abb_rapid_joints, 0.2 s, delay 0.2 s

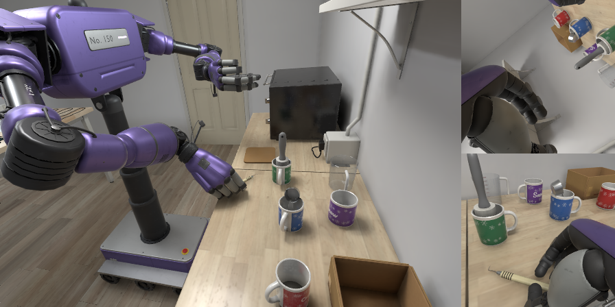R joints 67 40 -110 118 6 -79 154, 681 -183 874, 35 41 -84, 76 -65 0, 4, tips 30 61 195, 31 106 198, 11 76 129, -17 70 115, -37 68 104. L joints 66 49 -89 134 -26 -48 2, 735 100 1260, 100 0 -1, 0 100 0, 60, tips 26 -39 218, 41 -125 219, 11 -125 219, -17 -70 116, -37 -68 104. Torso joints 632. Camera 891 -961 1482, -24 84 -48, 97 22 -10
T_ROB_R: MoveAbsJ [67.0,40.0,-110.3,118.4,6.0,-78.8,154.0], vmax, fine, tool0;
T_ROB_R: g_MoveTo 3.9;
T_ROB_R: Set_thumb [29.6,60.8,195.4];
T_ROB_R: Set_index [30.7,105.6,198.3];
T_ROB_R: Set_middle [11.1,76.2,129.5];
T_ROB_R: Set_ring [-17.0,70.3,115.2];
T_ROB_R: Set_little [-37.4,68.2,104.0];
T_ROB_L: MoveAbsJ [65.9,49.0,-89.2,133.7,-25.8,-48.0,2.4], vmax, fine, tool0;
T_ROB_L: g_MoveTo 59.7;
T_ROB_L: Set_thumb [26.4,-38.9,218.1];
T_ROB_L: Set_index [41.4,-124.6,219.2];
T_ROB_L: Set_middle [10.9,-125.0,219.4];
T_ROB_L: Set_ring [-17.2,-70.4,115.6];
T_ROB_L: Set_little [-37.1,-68.3,104.3];
Set_torso [632.2];

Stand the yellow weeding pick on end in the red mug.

T_ROB_R: g_MoveTo 0.0;
T_ROB_R: Set_thumb [29.1,63.1,195.4];
T_ROB_R: Set_index [31.1,96.6,197.5];
T_ROB_R: Set_middle [10.8,76.2,129.7];
T_ROB_R: Set_ring [-17.1,70.3,115.3];
T_ROB_R: Set_little [-37.0,68.3,104.1];
T_ROB_L: g_MoveTo 59.5;
T_ROB_L: Set_thumb [26.4,-38.3,218.1];
T_ROB_L: Set_middle [10.9,-125.1,219.4];
T_ROB_L: Set_ring [-17.4,-71.1,115.0];
T_ROB_L: Set_little [-36.8,-68.4,104.0];
